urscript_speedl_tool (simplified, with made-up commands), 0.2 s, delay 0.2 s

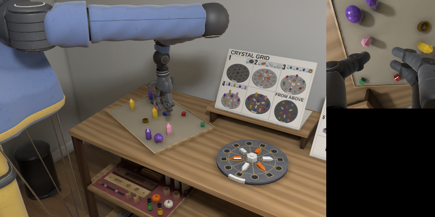R -47 851 1532, 1 100 -1, -43 2 90, 42, tips 0 -33 177, 15 32 178, -15 32 178. Base. Camera 981, -3 48 87, 100 7 0

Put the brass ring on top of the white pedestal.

speedl(in_tool([0.082, 0.196, 0.092, -0.01, 0.00, -0.28]), a=5)
rq_move(184)
set_thumb([0.000, 0.000, 0.000])
set_index([0.000, 0.000, 0.000])
set_middle([0.000, 0.000, 0.000])
set_base([0.000, 0.000, 0.00])
